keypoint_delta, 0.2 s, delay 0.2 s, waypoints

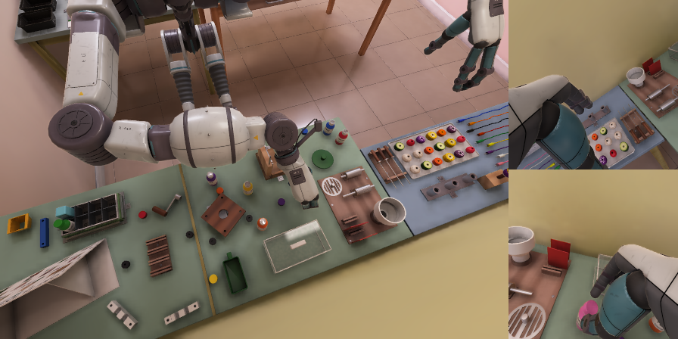R 173 677 232, 31 95 6, 19 0 -98, 18, tips 21 31 154, 23 85 155, 9 54 93. L 525 442 520, 0 100 0, -27 0 96, 119, tips 22 14 152, 30 -130 154, 6 -130 154. Base. Camera 767, 0 91 42, 100 0 0

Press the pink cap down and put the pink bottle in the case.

R501505500501500494500500503t500503500i500498500m500500500 L499500499 B501500500
